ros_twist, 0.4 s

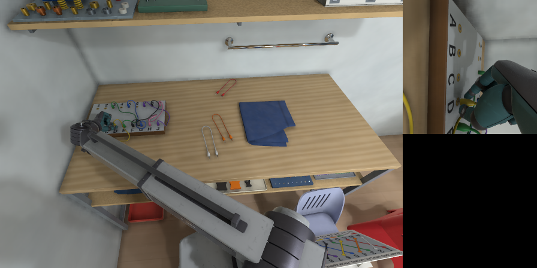R 654 545 881, 41 -55 -73, 82 58 3, 0, tips 16 40 122, 18 64 123, 7 33 70, -7 29 65, -17 31 57. Base. Head -5 53. Camera 27 167 1606, 60 -5 -80, -8 -100 0

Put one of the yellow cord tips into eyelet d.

twist: {linear: {x: -0.002, y: -0.001, z: 0.004}, angular: {x: -0.01, y: 0.01, z: 0.00}}
gripper: {position: 0.000}
thumb: {thumb_x: 0.000, thumb_y: -0.012, thumb_z: 0.001}
index: {index_x: 0.002, index_y: 0.010, index_z: 0.001}
middle: {middle_x: 0.000, middle_y: 0.000, middle_z: 0.000}
ring: {ring_x: -0.001, ring_y: 0.000, ring_z: -0.003}
little: {little_x: -0.002, little_y: -0.002, little_z: -0.003}
cmd_vel: {linear: {x: 0.000, y: 0.000}, angular: {z: 0.000}}
head: {pan: 0.00, tilt: 0.00}
